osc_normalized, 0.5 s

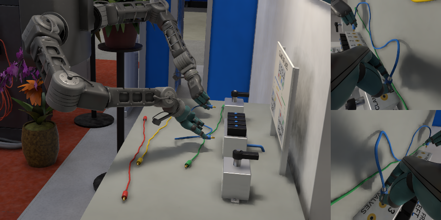R 618 -157 902, 83 -9 -55, -14 92 -37, 3, tips 14 33 124, 16 59 125, 7 45 63, -10 43 56. L 579 196 902, 65 23 -72, -10 97 21, 2, tips 13 -34 124, 18 -59 125, 7 -45 62, -10 -44 55. Base. Camera 816 -1644 1518, -21 92 -33, 97 24 3

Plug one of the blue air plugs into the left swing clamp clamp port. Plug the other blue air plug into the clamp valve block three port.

[0.063, 0.019, -0.045, -0.035, 0.015, 0.111, 0.99, 0.000, 0.000, 0.000, 0.000, 0.000, 0.000, 0.000, 0.000, 0.000, 0.000, 0.000, 0.000, 0.074, 0.021, -0.042, -0.008, -0.010, -0.159, 1.00, 0.010, 0.059, 0.030, -0.008, -0.060, 0.032, 0.000, 0.000, 0.000, 0.000, 0.000, 0.000, 0.000, 0.000, 0.000]
